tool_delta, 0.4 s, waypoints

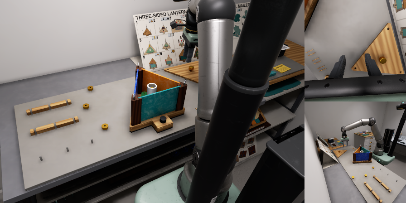R 189 494 943, -3 100 -1, -16 1 99, 44. Base. Camera 660, 4 63 77, 100 -6 0

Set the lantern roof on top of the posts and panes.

R429601563499497518500 B500500500
